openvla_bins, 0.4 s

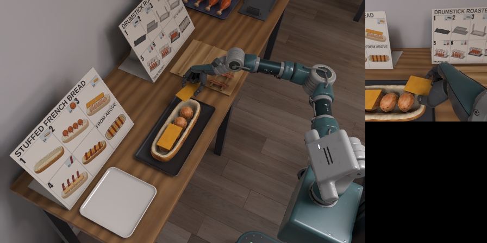R 30 -133 1449, -43 81 38, -73 -57 38, 32, tips 15 14 125, 15 79 125, 6 44 73, -10 41 64, -21 39 58. Base. Camera 1212, 3 -58 -82

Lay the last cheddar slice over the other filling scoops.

117 172 106 130 101 90 41 128 130 127 128 125 127 128 128 125 128 128 125 128 128 127 128 128 128
